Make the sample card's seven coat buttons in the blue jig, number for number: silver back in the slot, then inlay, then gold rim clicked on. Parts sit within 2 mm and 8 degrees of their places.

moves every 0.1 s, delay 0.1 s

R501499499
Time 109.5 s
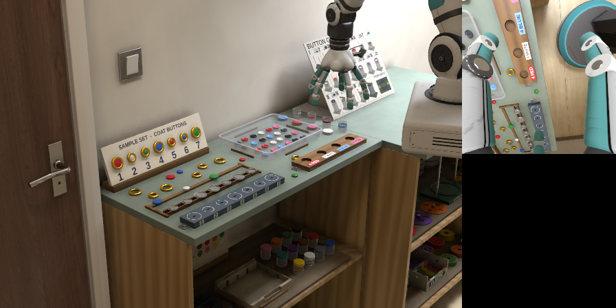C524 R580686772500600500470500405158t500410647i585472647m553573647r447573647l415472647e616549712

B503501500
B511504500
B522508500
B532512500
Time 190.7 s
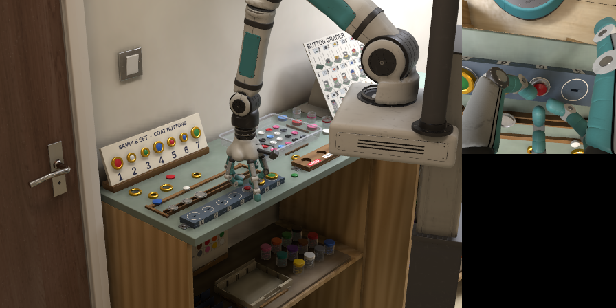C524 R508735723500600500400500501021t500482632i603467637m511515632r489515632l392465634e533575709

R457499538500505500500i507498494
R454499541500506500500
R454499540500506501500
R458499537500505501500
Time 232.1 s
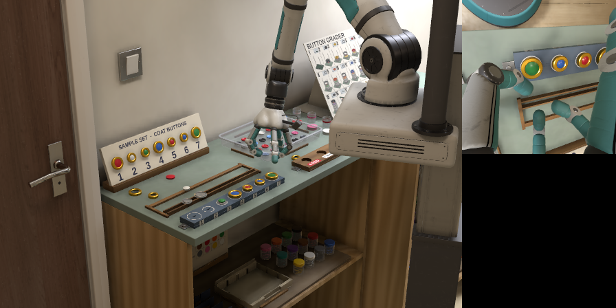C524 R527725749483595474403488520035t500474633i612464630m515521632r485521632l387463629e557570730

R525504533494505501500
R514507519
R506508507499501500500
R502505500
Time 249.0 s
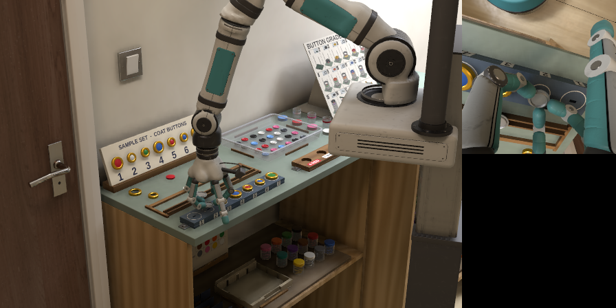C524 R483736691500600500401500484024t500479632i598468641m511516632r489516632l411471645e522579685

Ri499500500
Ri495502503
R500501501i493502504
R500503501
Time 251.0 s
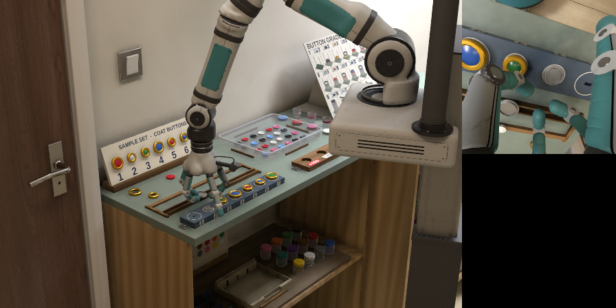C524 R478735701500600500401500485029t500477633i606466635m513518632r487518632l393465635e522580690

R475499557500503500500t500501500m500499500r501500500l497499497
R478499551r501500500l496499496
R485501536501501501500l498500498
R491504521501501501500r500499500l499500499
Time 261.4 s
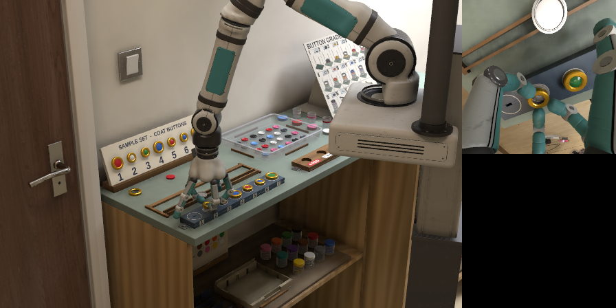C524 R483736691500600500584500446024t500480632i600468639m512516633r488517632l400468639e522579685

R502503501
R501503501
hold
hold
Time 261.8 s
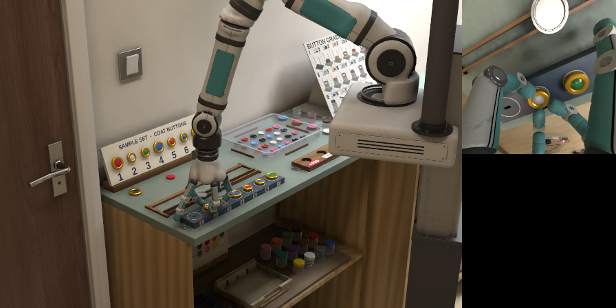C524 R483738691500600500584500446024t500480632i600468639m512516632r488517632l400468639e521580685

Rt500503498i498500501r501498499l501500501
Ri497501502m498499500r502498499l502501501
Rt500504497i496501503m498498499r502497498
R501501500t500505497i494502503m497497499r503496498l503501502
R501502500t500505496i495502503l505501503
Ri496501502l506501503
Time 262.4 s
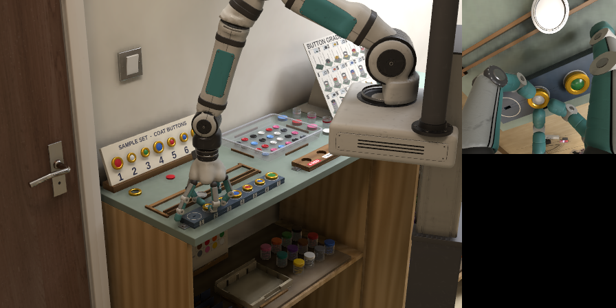C524 R483738691500600500584500446024t500480632i596469642m512516632r488517632l402469641e521580685

R501502501i496501502m497497498l504501502
Rl503501501
Ri497501501l503501501
R501502500t500507496i499500500m496496498r504495497l501501501
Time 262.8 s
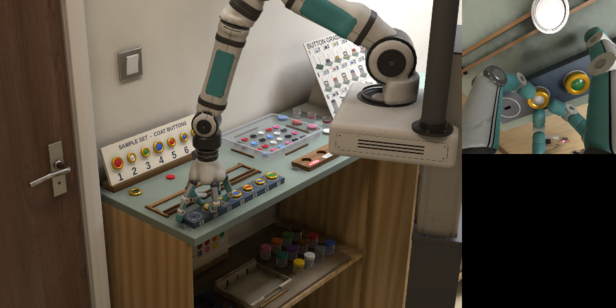C524 R483738691500600500584500446024t500480632i591470644m512516632r488517632l408470644e521581685

R501505500t500512492i503499499m494492494r507491493l498500499
R502507500t500515489i502499499m491489492r509488491l499500499
R502509501l501500500
R502511501t500515490i498501501m491488491r509488491
R502512500l502500501
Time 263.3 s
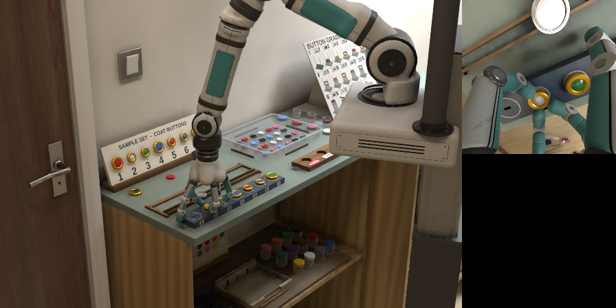C524 R483738691499600500584500446025t500480631i591470644m512516632r488517632l409471644e521581685

R502512500i498501501
R501512500
hold
hold
R502504500t500508496m495493496r505493496
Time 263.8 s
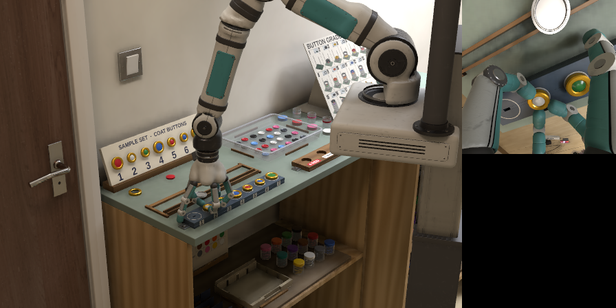C524 R483739691499600500584501446025t500480631i589471645m512516631r488517631l411471645e521581686

R502498500t500500501m500499500r500499500
R502497500t500499500m500501500r500501500
Rt500499499
Rt500498499m501501500r499502500
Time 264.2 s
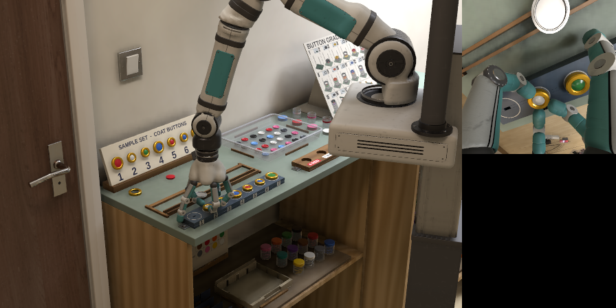C524 R483738691500600500584500446025t500479632i589471645m512516632r488517631l411471645e521581685

R501498501m501502500
R500494503500501500500t500497501i511496494m503503501r498502501l489497494
R500489506500505500500i516495491m502503501l487496492
R498490515500516500500t500495502i515495490m503505501r497504501l487496492
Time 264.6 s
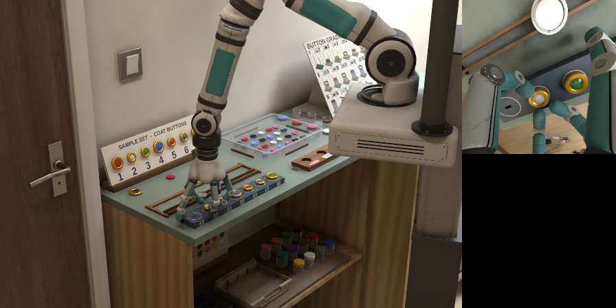C524 R483736691500600500583500445031t500477631i595469642m514519632r486519632l405469642e522580685

R494493527500528500500t500494501i512496491m503505501r497505501l489496492
R490497539500539500500i509497493m503504500r497504500l491497494
R489499544500545500500i506498495l493498495
R491502540500541500500i503499497l495499496
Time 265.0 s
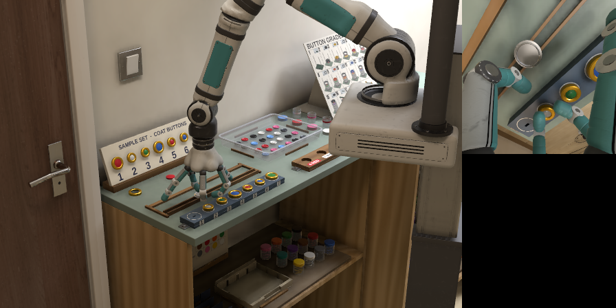C524 R480734704500600500550500413042t500471633i611464631m517524633r483524633l391464633e523579692

R493503531500532500500
R497506517500519500500i503499497
R500508507501508500500l498499498
R501505502
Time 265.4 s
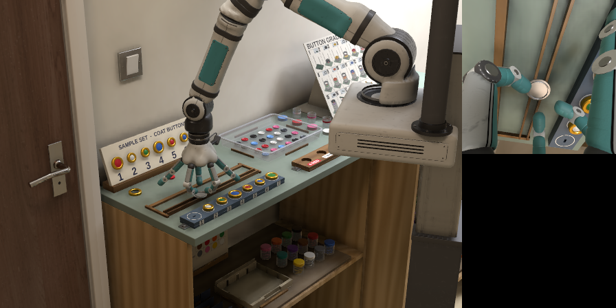C524 R477736715500600499511499401044t500470633i611464631m518524633r483524632l389464631e523583699

hold
hold
hold
R500504500
R500508500t500502500i501500499m499499500r501499500
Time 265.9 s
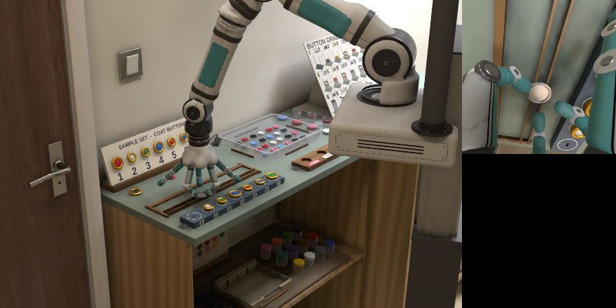C524 R477737715500600500511500401044t500470633i612464630m518524633r483524632l387463629e522584700

R501509500t500503499m499499499l501500501
R501507501t500502500m499499500l501500500
Rt500504500i502499498m498497500r502497500
R501501500t500505500m497496500r502496500l499500499
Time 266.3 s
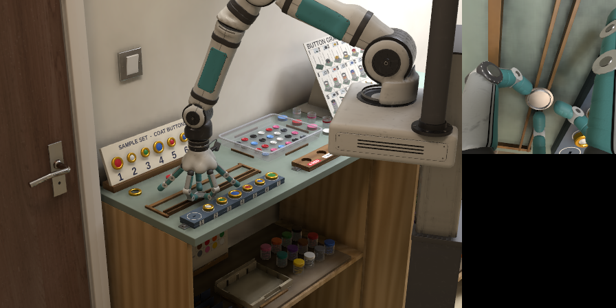C524 R477741715500600500511500401040t500473632i611464631m517523632r484523632l389464631e521587700

Rm497496500r502496501
Rt500504500m497496500r502497501
R502500501t500499500m501500500r502497501
Rt500500499m499499499r500500499l498499498
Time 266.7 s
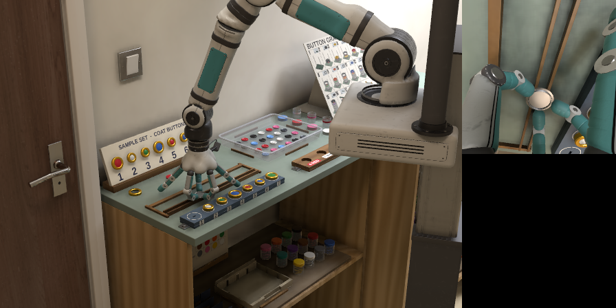C524 R477741715500600500511500401032t500477633i612464630m515520633r486519632l389464631e521588700

Rt500503498i498501502m498497498r501499499l501500501
R502500500i495502504l503501503
R502494500i494502505l505502504
R501488499500501500500i495501504r501499499l505502504
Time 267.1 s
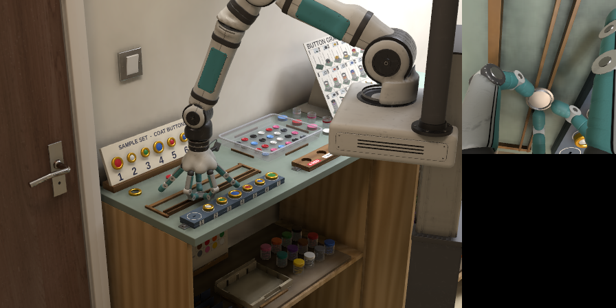C524 R477741715500600500511500401032t500476632i608465634m514520632r486519632l391464633e521587700

R500479496500506501500t500503498i498500501r502498498l504502503
R500474490500514501500i499500501m498497498l506502505
R500479480500526500500i499501501l506502504
R499489472499537500500l506502504
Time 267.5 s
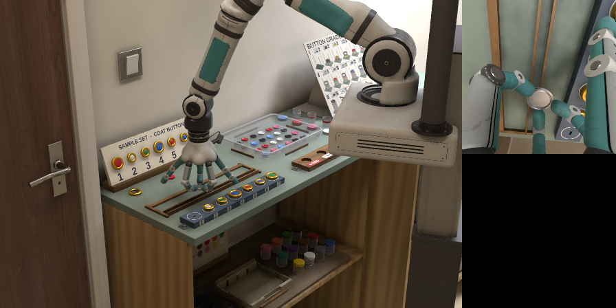C524 R476732712499600501496501400032t500476632i601467639m514520632r486519632l397467638e524581698

R498496468499543500500
R498498467500545500500i499500501l505501503
R498499466500545500500
R499499466499545500500l505501503
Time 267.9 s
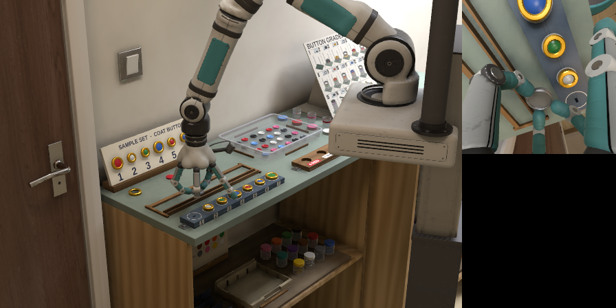C524 R475731700500600501444500417032t500476632i601468640m514520632r486519632l402468641e523578690

R499499468499544500500
R498500469499542500500
R499504475500534500500
R500509485500522500500
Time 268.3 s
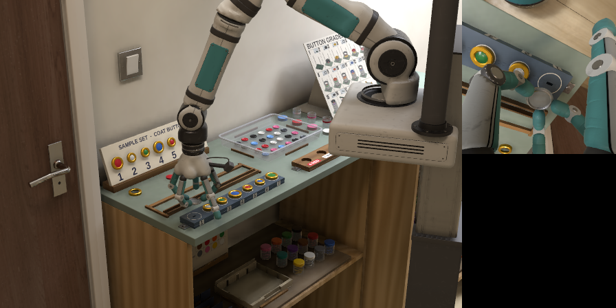C524 R474731684500600500403500474032t500476632i600467640m514520632r486519632l407469644e522578681

R500511493499512501500
R501511498
R502507500
hold
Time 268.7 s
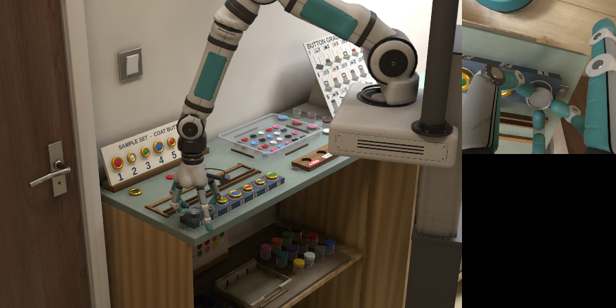C524 R474736681500600500401500489032t500476632i600467640m514520632r486519632l407469644e520581678

R501500501
R501499501
hold
R501500501
R501502501
R501503501
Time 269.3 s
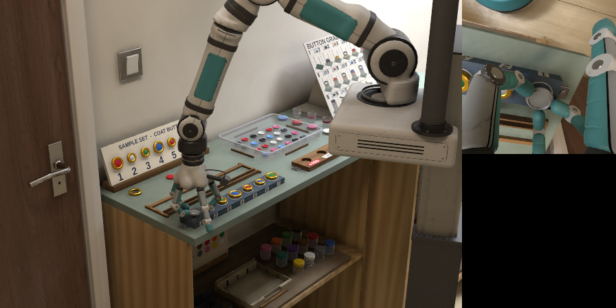C524 R474736681500600500401500489032t500476632i600467640m514520632r486519632l407469644e519582679

R501504501
R501504501
R502504500
R502503500
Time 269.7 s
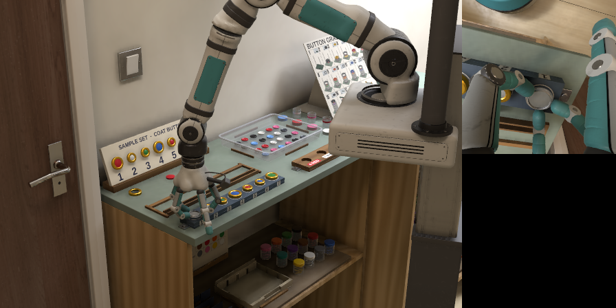C524 R474739681500600500401500489032t500476632i600467640m515520632r486519632l407469644e519584679

hold
Rr501497498
hold
Rm499497499
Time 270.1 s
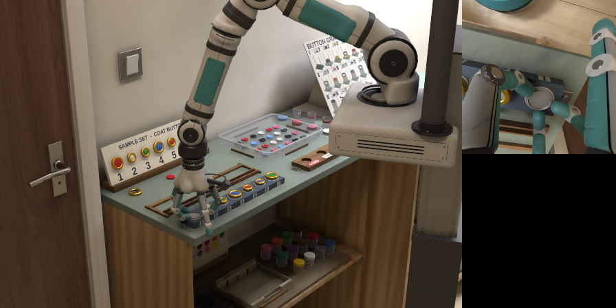C524 R474739681500600500401500489032t500476632i600467640m514520632r486520632l407469644e518584679

R501499501t500502499m499499499r501499499
Rt500499500m501500500r501500500
R501498501r500501500
Rm501501500r499501500
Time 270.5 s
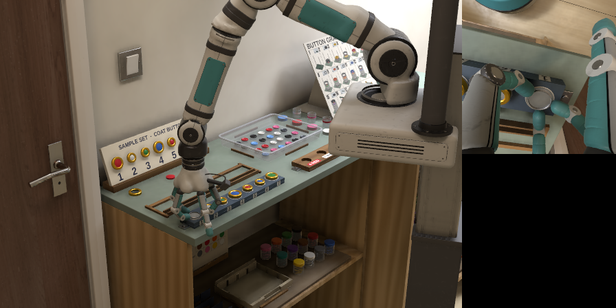C524 R474739681500600500401500489032t500476632i600467640m515520632r486520632l407469644e518584679

R501495501t500497500i504499497m502503500r498503500l493498496
R499490503t500497500i507498495m501502500l489497493
R493482513498499500500t500497500i507498494l489497493
R486473526495498500500t500501500i510497491r499500501l486496488
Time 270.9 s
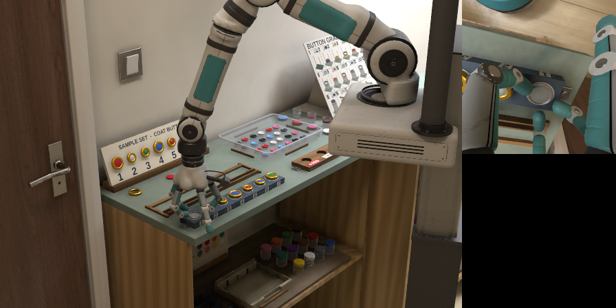C524 R474737682500600500401500489038t500473632i604466637m516522632r484522632l400467639e519583679

R478474541492497501500t500501500
R471483553490496501500t500503499i504499496m499498499r501499499l494498495
R467492558489496502500t500501500i502499498m499499500r501499500l495498495
R466497559489496502500
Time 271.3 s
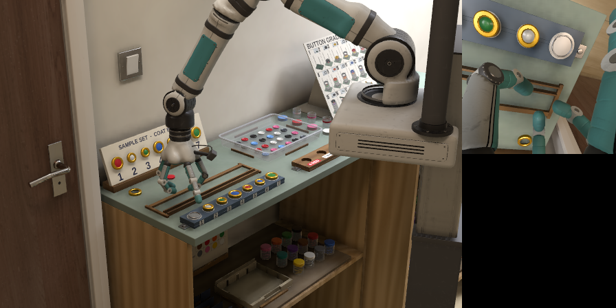C524 R464728697499599489401498485037t500474632i611464630m516522632r484522632l391465633e521582691

R471501551490496502500t500502499i499500502m499498499r501498499l499500499
R478503541492497502500t500500501i501500500m499499500r501499500l499500499
R487505526495498502500t500501500
R494507512t500502499i497501502m499498499r501498499l503501503
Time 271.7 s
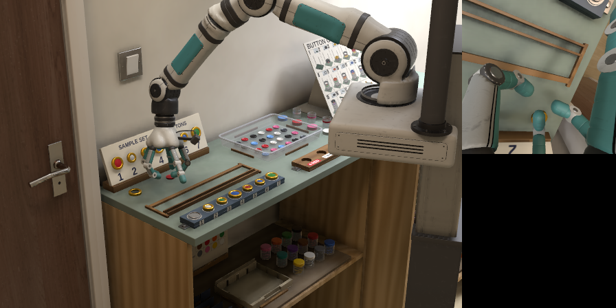C524 R451729720498596473402492480034t500475632i613463629m515520632r485520632l388464630e520595707

R499506503t500501500i499500500m500500501r500500501l499500500
R501503501t500499501i502499498
Ri504499496
Rl499499499
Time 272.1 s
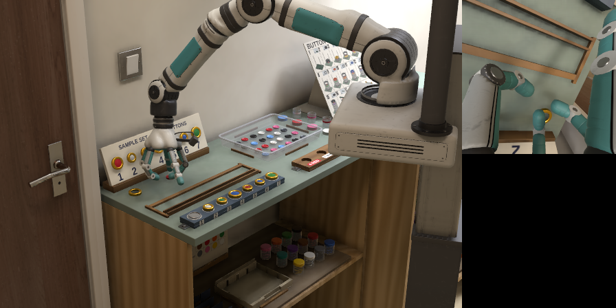C524 R450731722497596473402491480033t500476632i610464632m515520633r485520633l388464630e519600709

Ri503499497
R501502500i502499498
R501506499
R501509499i504499496
R501508500
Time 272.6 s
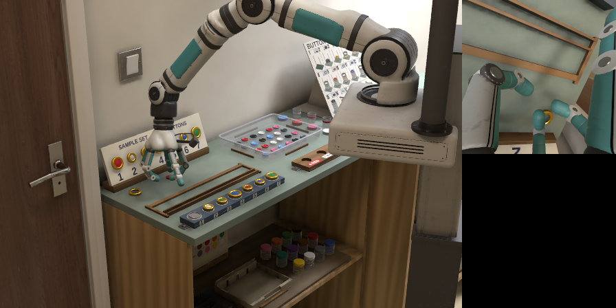C524 R450732722497596473402491480034t500475633i610464632m515520633r485520633l387463629e519601709

R503505500
R505501498
R507499494i502499497l501501501
R509500491
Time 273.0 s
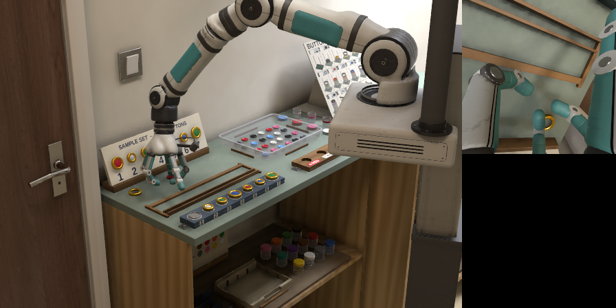C524 R450735721497596473402491480034t500475633i610464632m515520633r485520633l387463629e518602709

R510500491l501500500
R508499494i502499498l501500500
R505499497
Rl499499500
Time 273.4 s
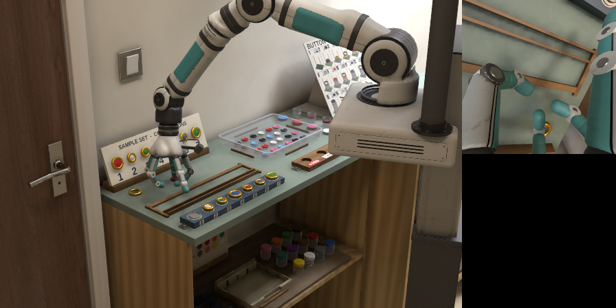C524 R454735718497596473402491480034t500475633i608465633m515520633r485520633l387464629e519599708

R501496504501504499500i504499496l498499499
R502491512503510497500
R503489525506520495500l502501502
R505492539509532493500
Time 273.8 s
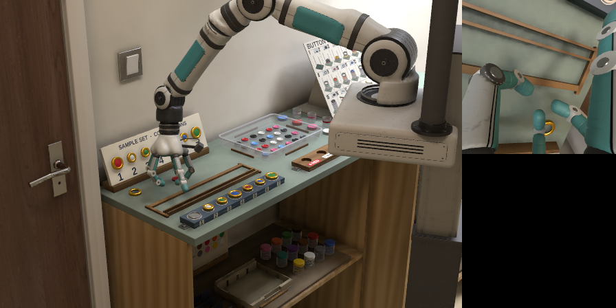C524 R454734720497597475401494486034t500475633i609465633m515520633r485520633l385463627e519597708

R506497546512538492500l501500501
R506501547513540494500l498499498
R505506540511535496500
R504513528508524498500l499500499
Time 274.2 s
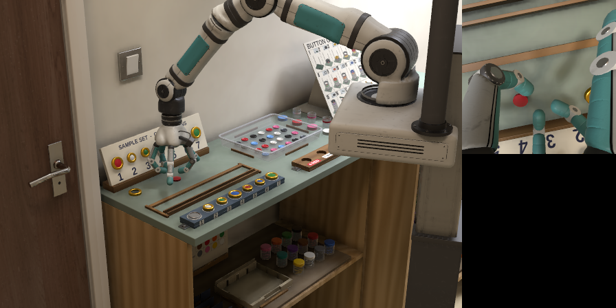C524 R456732738499600492407502537034t500475633i608465633m515520633r485520633l388464630e521597711

R502516515505513499500
R501514506
R501508501l498499498
R501503500
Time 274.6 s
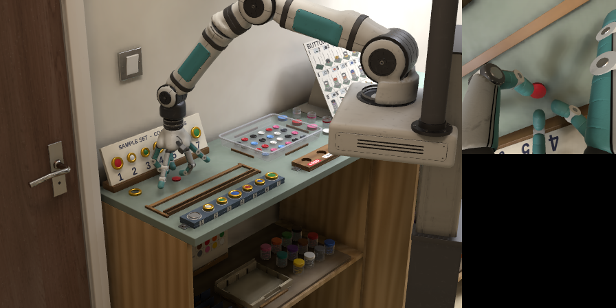C524 R457738747500600500419500558034t500475633i608465633m515520633r485520633l389464631e520603714

R501500500l498499498
hold
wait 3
R501498499
hold
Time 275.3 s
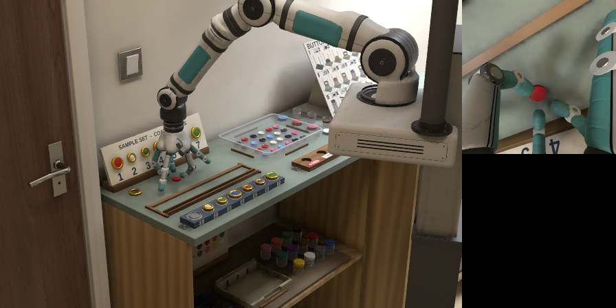C524 R457740747500600500419500558034t500475633i608465633m515520633r485520633l387463629e520603714

hold
hold
R501504501
R502509503t500501500m499499500r501498500
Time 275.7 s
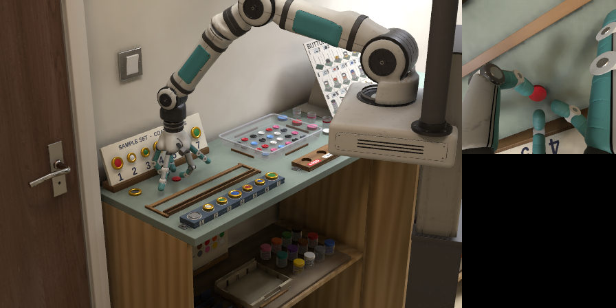C524 R457739747500600500419500558034t500475633i608465633m515520633r485520633l387463629e520603714

R502510502t500502499m499498499r501498499l501501501
R502508501t500501500m499499500r501499500l500501500
R501504500t500504500m497496500r503497500
Rt500504500m497496500r503496500l499500499
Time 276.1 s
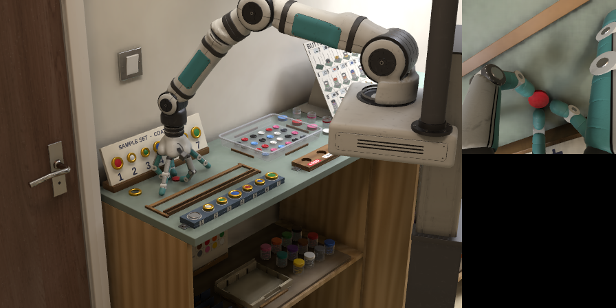C524 R457744747500600500419500558031t500477632i608465633m514519633r486519633l388464630e520606714

Rt500505500m497496500r503496500
Rt500505500m497496500r503496500
Rt500501499m499499499r501499499l501500501
Rt500502497i501499499m498497497r502497497l505501505
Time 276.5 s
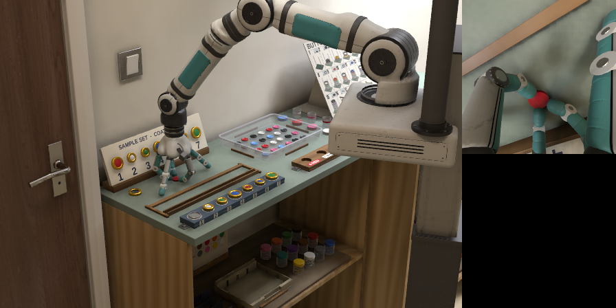C524 R457743747500600500419500558023t500481634i608465633m511516634r489516634l387464629e520607715

Ri499500501l506501505
R502499499500501500500t500505498i498501502m497496498r503496498l506502505
R504494492500506500500i497501502l506502505
R506487481500513500500t500505498i496501503r502496498l506502505
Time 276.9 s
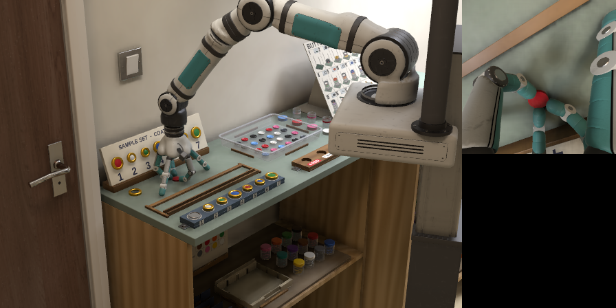C524 R457743747500600500420500559022t500481633i607465635m511515633r489516633l393465635e520607714

R509477464500524500500i496501503r503496497l506502505
R513470450500534500500i494502504m498497497l506502504
R516473443500540500500i494502504l503501502
R516482441500542500500
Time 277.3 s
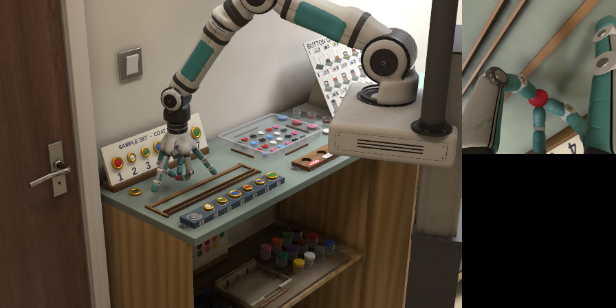C524 R461735733500600500443500582022t500481633i602467638m511515633r489516633l399467640e521593707

R516491441499542500500i495502503l503501502
R516497442499542500500
R516499442499541500500t500505496i496502502r502495497
R515499442499541500500i496501502
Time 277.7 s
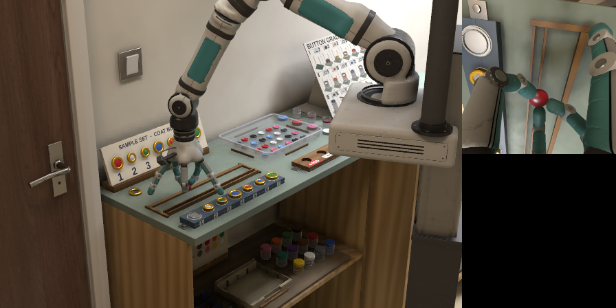C524 R468730705500600501509499600022t500481633i595469642m511515633r489516633l403469642e522582693

R515502447499538500500
R513508456499532500500i496501502
R509512470500523500500
R505512485500512500500
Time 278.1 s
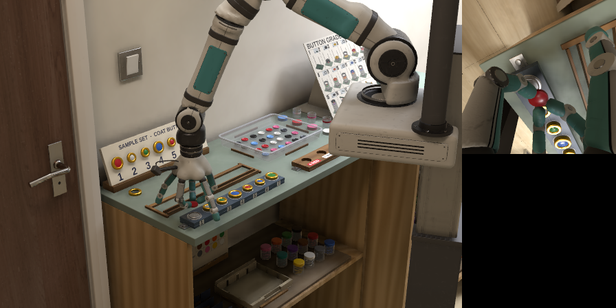C524 R473733683500600500557500582022t500481633i591470644m510515633r489516633l404469642e521579681

R503509495499505500500
R501506500
R501505501
R501504501
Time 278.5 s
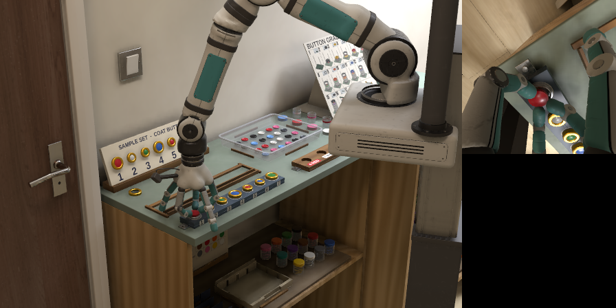C524 R474737681500600500563500578022t500481633i590471645m510515633r489516633l404469642e519582678

R501502500
hold
hold
R501500501t500502498m499498499r501497498
Rt500501500m500499500r500499500
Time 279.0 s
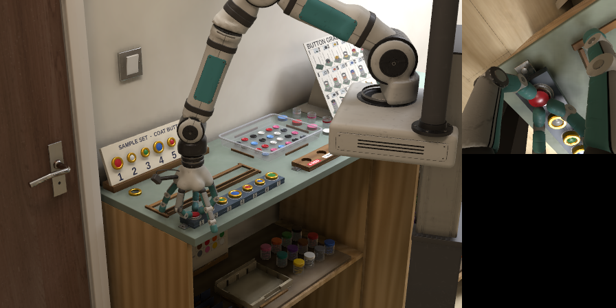C524 R474738681500600500563500578022t500481632i590471645m511515633r489516633l404469642e519583678

Rt500499500m500501500r500501500
R501498501500499500500m501501500r499501500
R499493502500498500500t500498500m501502500r499502500
R495486503499495501500i509497495l493498495
